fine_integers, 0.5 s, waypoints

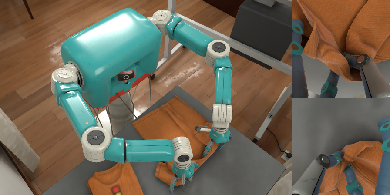R 609 -129 812, 20 2 -98, -98 2 -20, 0, tips 0 -3 124, 75 0 122, 0 7 128, -75 0 122. L 614 79 817, 21 -3 -98, -97 15 -21, 0, tips 0 7 123, 76 0 122, 0 -5 127, -76 0 122. Base. Camera 760 -471 1841, -43 39 -81, 68 74 0
60912,-12851,81199,-20901,21209,-1948,0,0,-338,12396,7500,0,12161,0,729,12810,-7540,0,12191,61425,7929,81658,-19460,22703,-2391,0,0,668,12324,7619,0,12192,0,-473,12732,-7557,0,12154,0,0,0

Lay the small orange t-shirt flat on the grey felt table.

61005,-12873,81075,-20918,21215,-1949,48,0,2799,9602,7654,0,12108,0,-4228,7707,-7637,0,12141,61523,7949,81544,-19470,22705,-2372,0,0,-2338,9757,7708,0,12147,0,4441,7726,-7660,0,12101,-9,0,0
